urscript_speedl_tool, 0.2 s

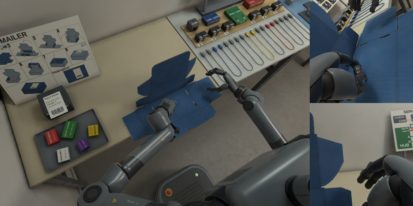R 335 863 530, -81 55 19, -10 -45 89, 57, tips 17 10 124, 27 83 125, 6 84 125, -16 84 121. L 124 923 383, 0 100 10, -43 9 -90, 0, tips 36 -77 94, 30 -110 121, 6 -40 64, -13 -38 60. Base. Camera 1791, 6 90 42, 100 -7 0

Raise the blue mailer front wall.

speedl(in_tool([-0.021, -0.198, -0.078, -0.16, -0.40, -0.36]), a=5) # right
rq_move(104) # right
set_thumb([0.000, 0.000, 0.000]) # right
set_index([0.000, 0.000, 0.000]) # right
set_middle([0.000, 0.000, 0.000]) # right
set_ring([0.000, 0.000, 0.000]) # right
speedl(in_tool([-0.051, -0.006, -0.009, -0.19, 0.08, 0.70]), a=5) # left
rq_move(255) # left
set_thumb([0.000, 0.000, 0.000]) # left
set_index([0.000, 0.000, 0.000]) # left
set_middle([0.000, 0.000, 0.000]) # left
set_ring([0.000, 0.000, 0.000]) # left
set_base([0.000, 0.000, 0.00])
